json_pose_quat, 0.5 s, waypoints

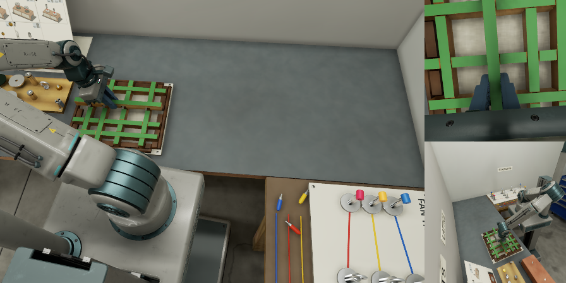R 388 215 905, 3 -31 -95, -99 -11 1, 14. Base. Camera -123 -218 1762, 45 10 -89, 19 -98 -2
{"arm": {"position": [0.388, 0.215, 0.905], "rotation": [0.109, 0.736, -0.658, 0.116], "gripper": 0.014}, "base": [0.000, 0.000, 0.000]}

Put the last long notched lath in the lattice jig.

{"arm": {"position": [0.389, 0.215, 0.891], "rotation": [0.108, 0.736, -0.658, 0.116], "gripper": 0.000}}
